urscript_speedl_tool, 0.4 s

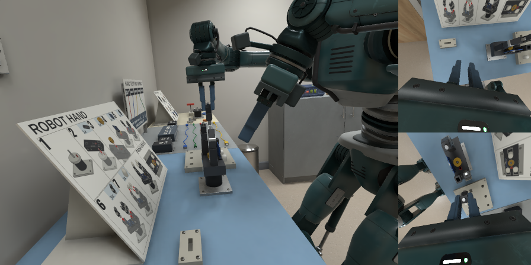R 22 71 664, 0 100 0, -99 0 13, 16. L 80 96 387, -48 86 15, 30 0 95, 18. Base. Camera 301, -2 22 97, 100 8 0

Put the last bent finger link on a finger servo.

speedl(in_tool([0.065, -0.035, 0.061, -0.02, 0.00, -0.34]), a=5) # right
rq_move(255) # right
speedl(in_tool([0.000, 0.000, 0.000, 0.00, 0.00, 0.00]), a=5) # left
rq_move(213) # left
set_base([0.000, 0.000, 0.000])
